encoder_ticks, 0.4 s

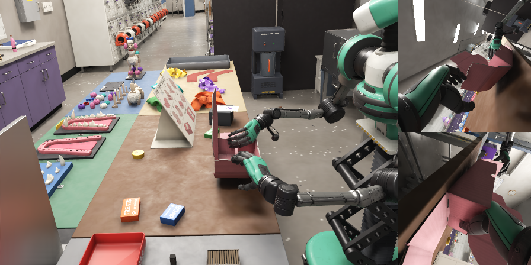R joints 13 25 -20 107 46 -32 -94, 578 -115 851, 91 -5 -40, 7 100 2, 0, tips 15 41 125, 21 55 125, 4 53 125, -13 50 121, -27 51 110. L joints 30 31 4 73 114 -79 -106, 574 260 927, 56 -62 -56, 6 70 -71, 60, tips 15 -9 124, 21 -84 125, 4 -84 125, -13 -85 121, -28 -87 109. Torso joints 243. Base. Camera 663 1177 1476, 4 -92 -40, -100 -2 -5
2193,2338,1824,3267,2566,1682,980,0,15,41,125,21,55,125,4,53,125,-13,50,121,-27,51,110,2385,2399,2099,2873,3345,1149,847,60,15,-9,124,21,-84,125,4,-84,125,-13,-85,121,-28,-87,109,243,0,0,2048

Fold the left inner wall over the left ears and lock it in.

2193,2346,1815,3255,2586,1705,958,0,17,62,116,20,43,120,5,46,121,-12,48,120,-27,51,110,2420,2335,2122,2677,3409,1075,746,60,15,-9,125,21,-84,125,4,-84,125,-13,-85,121,-28,-87,109,242,0,0,2048
